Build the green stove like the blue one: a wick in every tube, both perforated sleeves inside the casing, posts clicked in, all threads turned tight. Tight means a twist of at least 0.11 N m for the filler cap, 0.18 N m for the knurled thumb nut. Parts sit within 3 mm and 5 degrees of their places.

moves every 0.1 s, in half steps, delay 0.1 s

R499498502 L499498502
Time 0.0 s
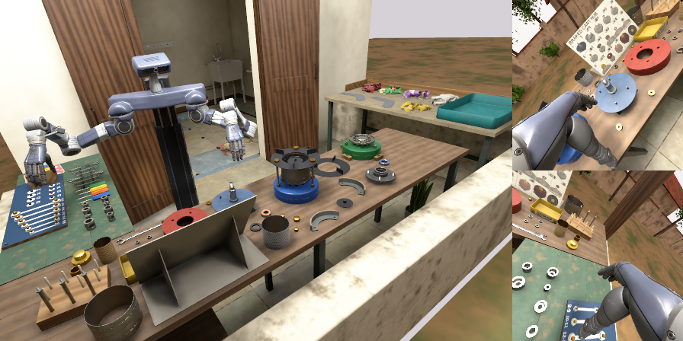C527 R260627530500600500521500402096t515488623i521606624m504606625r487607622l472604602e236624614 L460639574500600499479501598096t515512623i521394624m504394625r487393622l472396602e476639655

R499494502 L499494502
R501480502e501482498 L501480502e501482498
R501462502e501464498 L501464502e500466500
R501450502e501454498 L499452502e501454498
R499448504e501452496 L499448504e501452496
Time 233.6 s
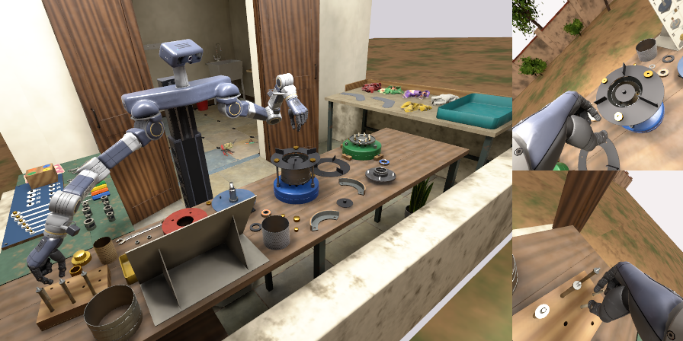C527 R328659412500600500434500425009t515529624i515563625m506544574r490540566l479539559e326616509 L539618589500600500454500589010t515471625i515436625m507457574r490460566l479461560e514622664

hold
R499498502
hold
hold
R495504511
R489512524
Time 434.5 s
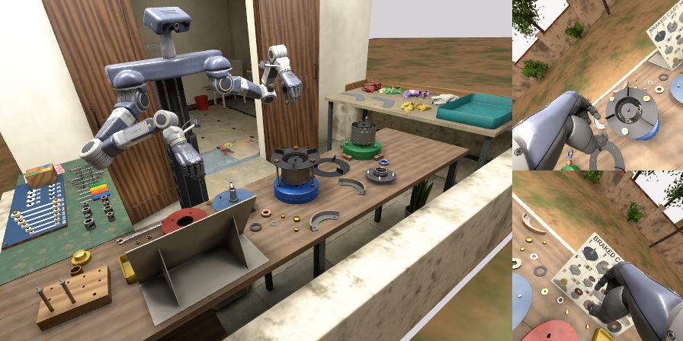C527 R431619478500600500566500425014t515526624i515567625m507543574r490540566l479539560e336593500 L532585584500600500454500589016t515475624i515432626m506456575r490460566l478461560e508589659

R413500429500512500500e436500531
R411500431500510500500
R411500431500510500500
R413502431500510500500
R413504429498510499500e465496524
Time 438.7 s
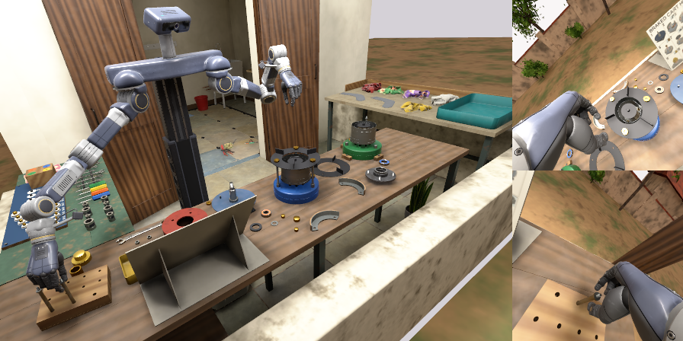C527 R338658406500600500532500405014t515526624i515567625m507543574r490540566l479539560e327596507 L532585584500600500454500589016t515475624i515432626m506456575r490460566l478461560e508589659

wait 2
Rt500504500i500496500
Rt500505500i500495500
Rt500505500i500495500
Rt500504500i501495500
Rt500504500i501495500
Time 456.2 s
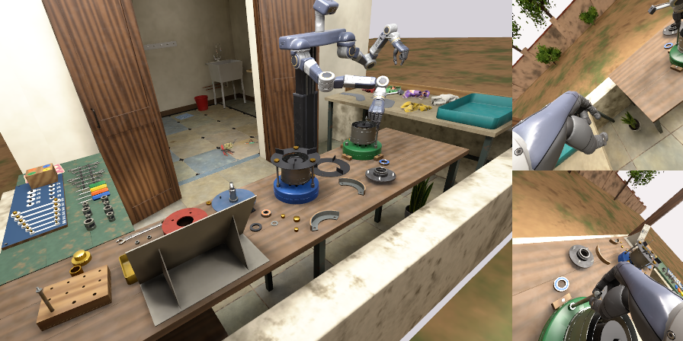C527 R657643633497600496455495411000t515536624i516556625m507545563r490543556l478542551e594586681 L737585770500600500453500588016t515475624i515432626m506456575r490460566l478461560e712589845

R496512501
hold
hold
hold
R498500501t501505499i501495498
Rt500501500i500499500
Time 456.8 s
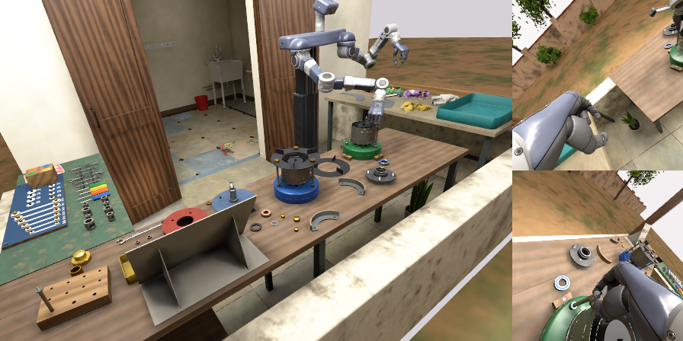C527 R657645633497600496455495411000t515535624i516556625m507545563r490543556l478542551e595587682 L737585770500600500453500588016t515475624i515432626m506456575r490460566l478461560e712589845

Rt500499500i500502500
Rt500498500i500503500
Rt500496500i499503500
Rt500496500i499504500
Rt500498500i499505500m500498503r500500503l500499501
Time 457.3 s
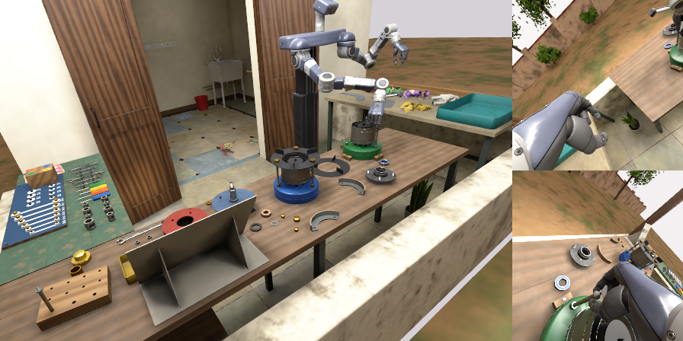C527 R657645633497600496455495411007t515531624i516560626m507545563r490543556l478542551e595587682 L737585770500600500453500588016t515475624i515432626m506456575r490460566l478461560e712589845

Rt500499500m500499507r500498506l501498505
Rm500500505r500499504l500498504
Rm500500503r500497504l501498505
R496494501m500500502r500498504l501499504
R496484501l501500504
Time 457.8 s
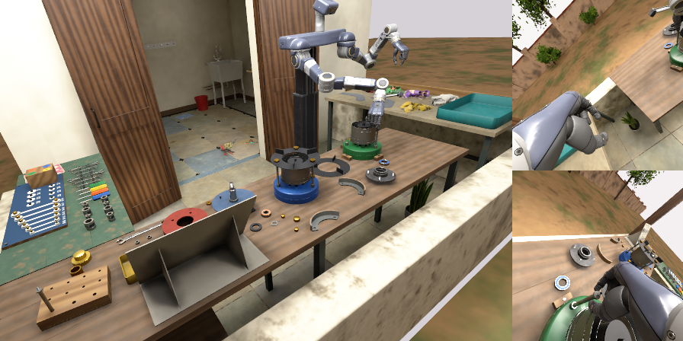C527 R657644633497600496455495411009t515530624i515564626m507543569r490540563l479539557e594587682 L737585770500600500453500588016t515475624i515432626m506456575r490460566l478461560e712589845

R496478499503500497500m499500502r500500502l500500502
R494478498507500496500m499500502r500501501l500500501
R492484498507500496500m500500502
Rm500500502r500500501
R498496501m500500502
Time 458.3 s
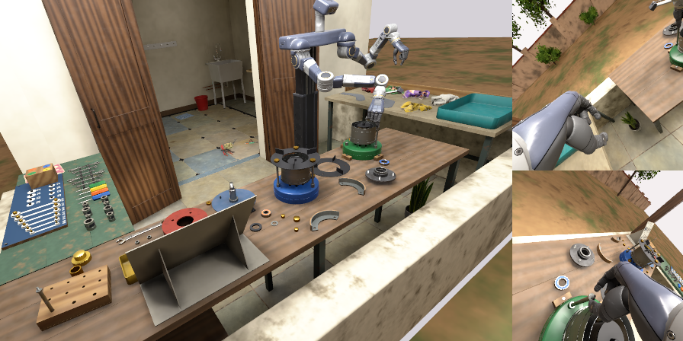C527 R656640633500600500455500411009t515530624i515564626m506543572r490540566l479539559e593585680 L737585770500600500453500588016t515475624i515432626m506456575r490460566l478461560e712589845

hold
R498498501m500501502
hold
hold
Rt500504500i500495500
hold
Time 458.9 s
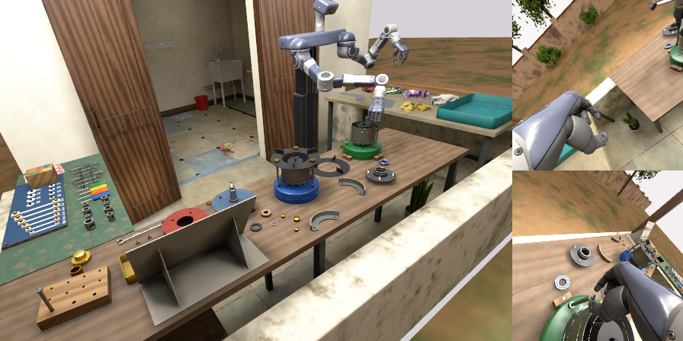C527 R656640633500600500455500411009t515530624i515564626m506544574r490540566l479539559e593585680 L737585770500600500453500588016t515475624i515432626m506456575r490460566l478461560e712589845

Ri501494500
Rt500503500i501494500
Rt500503500i501494500
Ri501494500
Rt500503500i501495499
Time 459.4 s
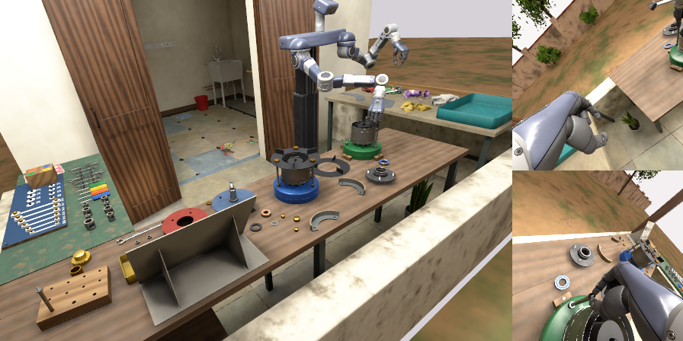C527 R656640633500600500455500411000t515535624i516555626m506544574r490540566l479539559e593585680 L737585770500600500453500588016t515475624i515432626m506456575r490460566l478461560e712589845

Rt500502499
Rt501506498i501493497m500500497r500501498l500500498
Rr500500497l501500497
Rt501507498m500500497r500500497
Rt500507498m500500497r500500497l501501497
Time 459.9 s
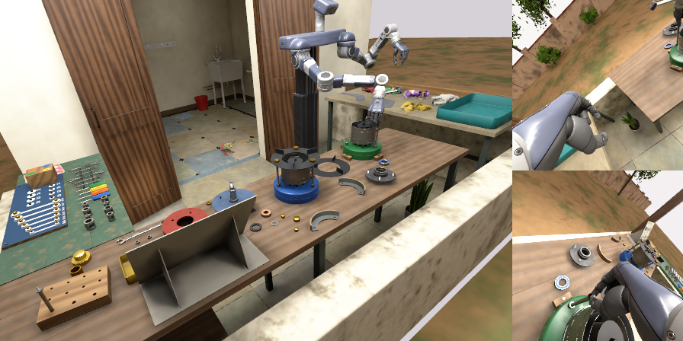C527 R656640633499600500455500411000t515536624i517552625m506544572r490540564l479539557e593585680 L737585770500600500453500588016t515475624i515432626m506456575r490460566l478461560e712589845

Rm500500497r500500497
Rm500500497r500500497l500500498
Rm500500497r500500497l500500498
R496502501
R496510501m500500497r500501498l500501499
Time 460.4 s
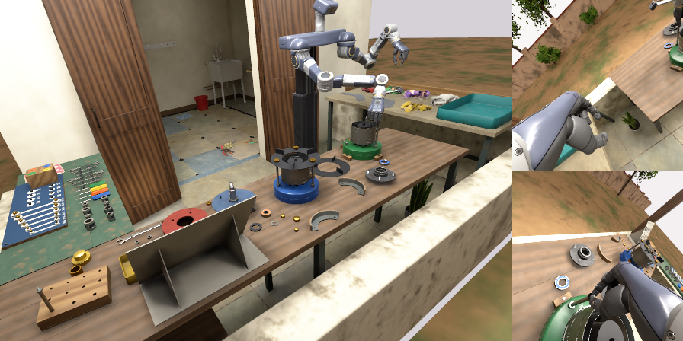C527 R656640633499600500455499411000t515536624i517552625m506544567r490540559l479540553e593585680 L737585770500600500453500588016t515475624i515432626m506456575r490460566l478461560e712589845

R498518501
R498526501e505504503
R497534503m500501499r500501499l500501499
hold
R497534503
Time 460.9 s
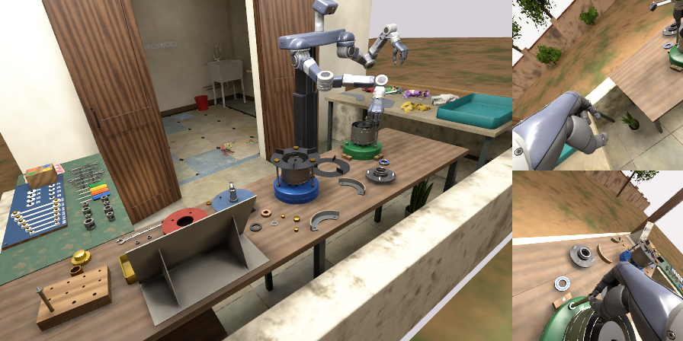C527 R656641632500600498455498411000t515536624i517551625m506545564r490542557l478541552e593585680 L737585771500600500453500588016t515475624i515432626m506456575r490460566l478461560e712589844

hold
hold
R497522503
R497512503
R498502501
R498492501
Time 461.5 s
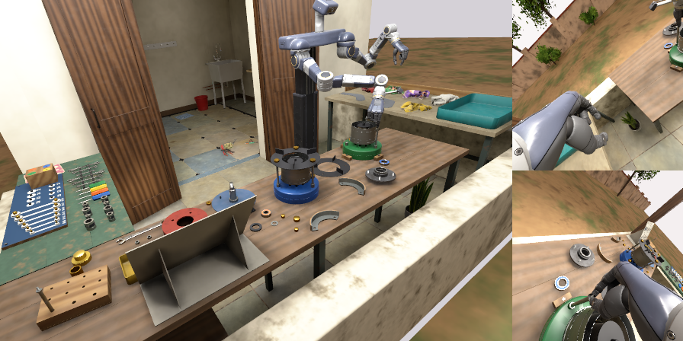C527 R656640632500600500455499411000t514536624i517551625m506545564r490542557l478542552e593585680 L737585770500600500453500588016t515475624i515432626m506456575r490460566l478461560e712589844

hold
R498492501
hold
hold
R498496501t502506499i501493498r499501500
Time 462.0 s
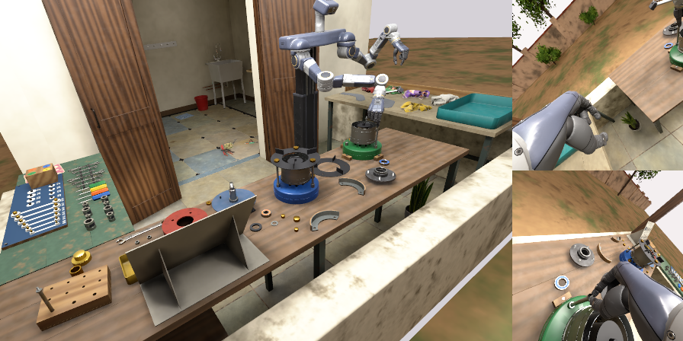C527 R656640633499600500455500411000t514537624i517552625m506545564r490542557l478542552e593585680 L737585770500600500453500588016t515475624i515432626m506456575r490460566l478461560e712589845

hold
Rt502504499i501495498
Rt500502499i500498499r501500500
Rt500499500i500501500r501499500
Rt500498500i500502500
Rt500497500i500503500
Rt500496500i499504500
Rt501497500i499507500m500500502r500499504l500500502
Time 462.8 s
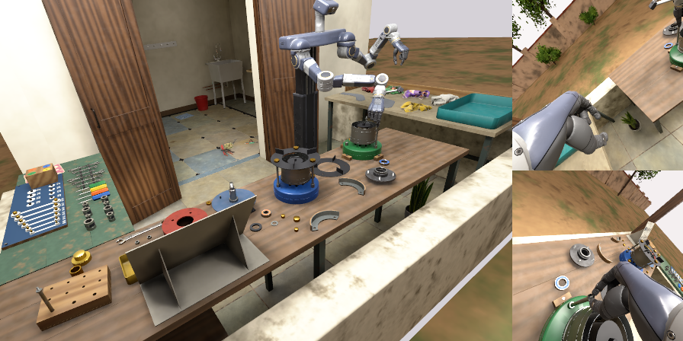C527 R656639633500600500455500411003t514533624i517555625m506545564r491541557l478542552e593585680 L737585770500600500453500588016t515475624i515432626m506456575r490460566l478461560e712589845

Rt501499500i499506500m500497505l501498505
Rt501500500i499505500m500499504l500499504
Rr499500502
Rm500500502r499500502l500500502
Rm500500502
Rm500500502r500500502
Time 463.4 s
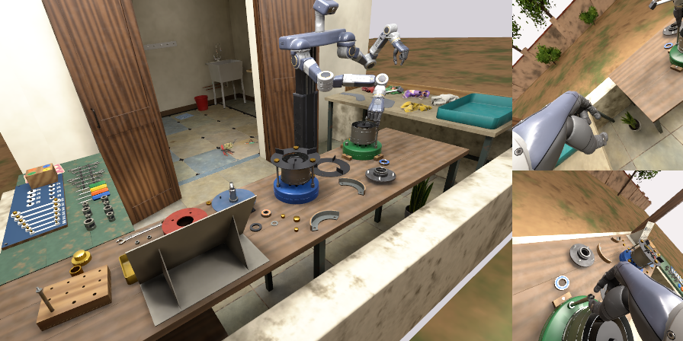C527 R656639633500600500455500411007t515531624i515562625m507543570r490540564l478540558e593585680 L737585770500600500453500588016t515475624i515432626m506456575r490460566l478461560e712589845

Rm500500502r500500502l500500501
Rm500500502r500500502
R498496501m500500502r500500502
R498480501m500500502l501499501
R498462501
R496440501
R496426501e499464489
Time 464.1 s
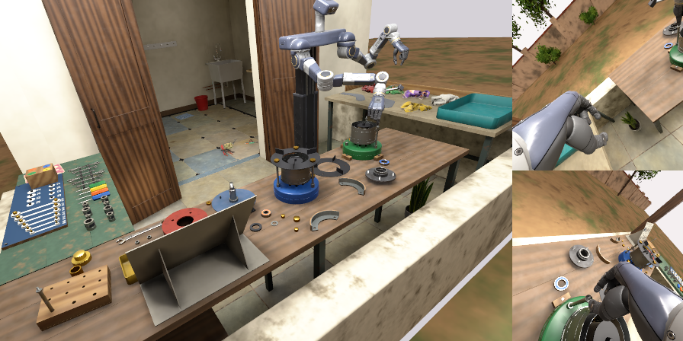C527 R656634633499600500455500411007t515531624i515563625m507543573r490540566l479539559e592582679 L737585770500600500453500588016t515475624i515432626m506456575r490460566l478461560e712589845

R496430501e501462490
R498444501e503470495
R498468501
R498486499
hold
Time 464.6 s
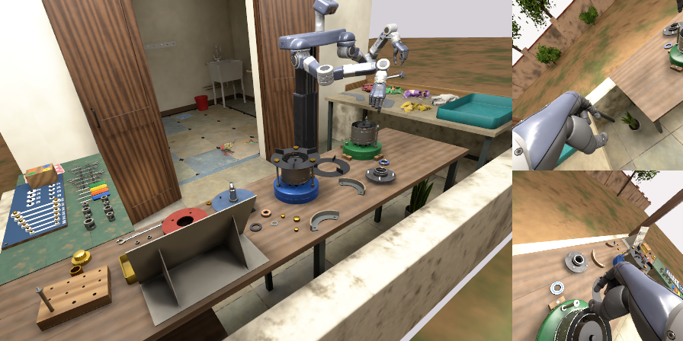C527 R656620633500600500455500411007t515532624i515563625m507543574r490540566l479539559e592575677 L737585770500600500453500588016t515475624i515432626m506456575r490460566l478461560e712589845

hold
hold
B500499500
B501496500
B501492500
B502487500
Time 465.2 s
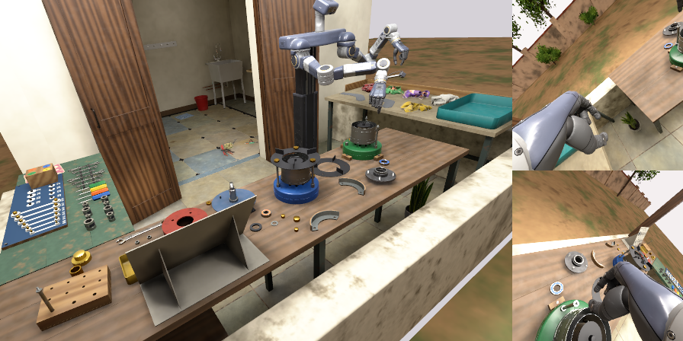C527 R656620632499600500455499411007t515532624i515563625m507543574r490540566l479539559e591575676 L737585769500600500453500588016t515475624i515432626m506456575r490460566l478461560e711589843

B503483500
B504479500
B504475500
B504470500
B505467500
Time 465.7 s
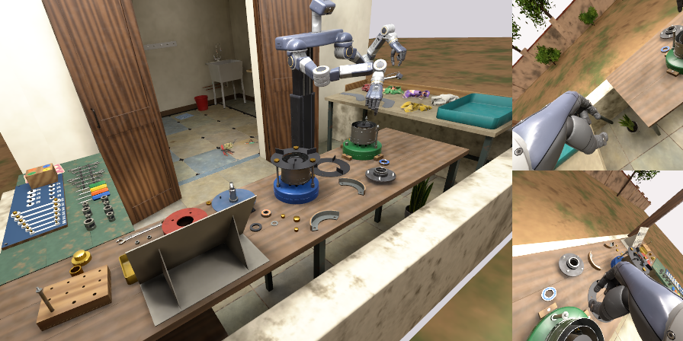C527 R647620624499600500455500411007t515532624i515563625m507543574r490540566l479539559e582575668 L728585761500600500453500588016t515475624i515432626m506456575r490460566l478461560e701589835

B506463500
R496500501 B506459499
B507455499
B508453500
B508449500
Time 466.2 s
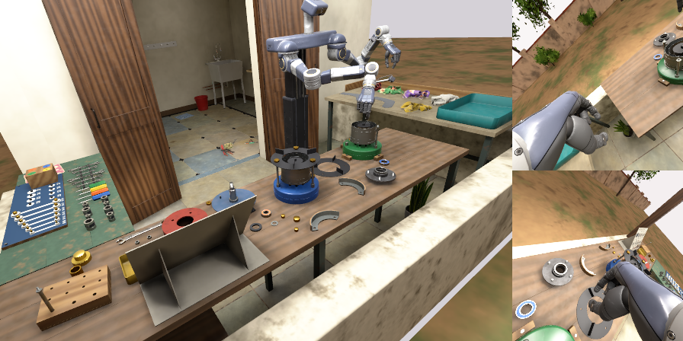C527 R630620610499600500455500411007t515532624i515563625m507543574r490540566l479539559e564576652 L711585747500600500453500589016t515475624i515432626m506456575r490460566l478461560e684589820

B508446500
B509443500
B510441500
B510438499
B510435499
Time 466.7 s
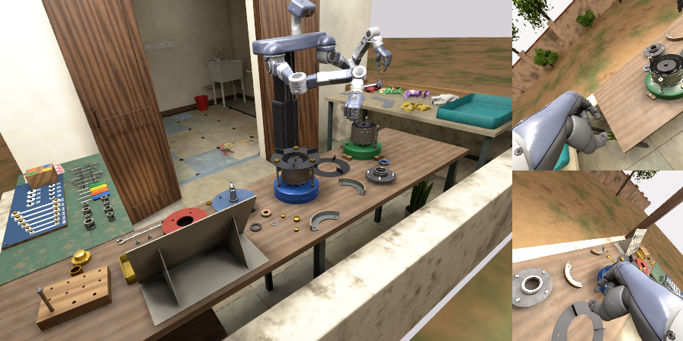C527 R607620589499600500455500411007t515532624i515563625m507543574r490540566l479539559e540576631 L688585726500600500453500588016t515475624i515432626m506456575r490460566l478461560e660589798

B510433500
B511432500
B511430500
B511428499
B512427500
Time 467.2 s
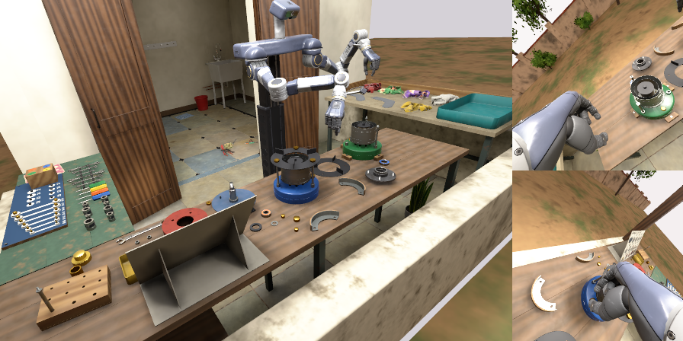C527 R579620564499600500455500411007t515532624i515563625m507543574r490540566l479539559e512576606 L660585701500600500454500589016t515475624i515432626m506456575r490460566l478461560e632589773

B512427500
B512426500
B511426499
B512426499
B512426500
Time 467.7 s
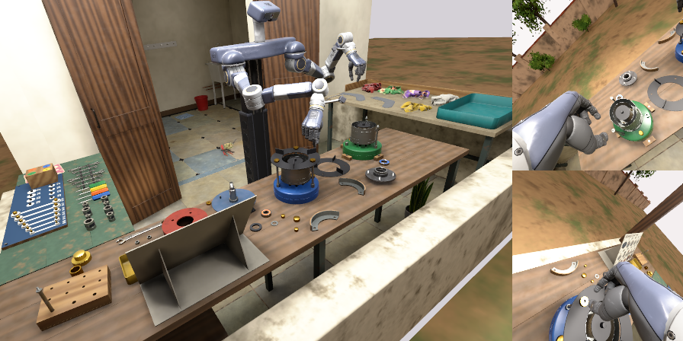C527 R548620537499600500455500411007t515532624i515563625m507543574r490540566l479539559e481575579 L629585673500600500454500589016t515475624i515432626m506456575r490460566l478461560e601589746

B512426500
B511426500
B511427499
B511428499
B511430500
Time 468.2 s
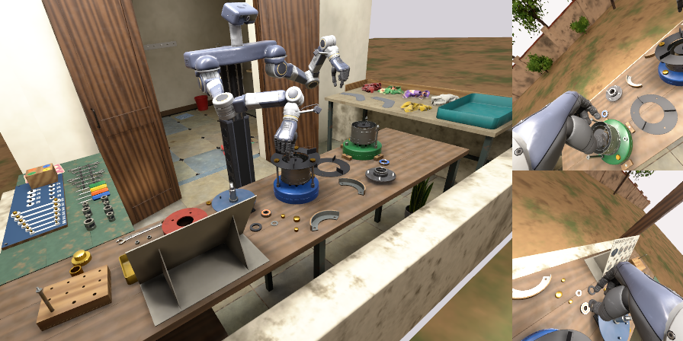C527 R517620510500600500455500411007t515532624i515563625m507543574r490540566l479539559e450575552 L599585646500600500454500589016t515475624i515432626m506456575r490460566l478461560e571589719

B511432500
B511433500
B511435499
B510438500
B509441500
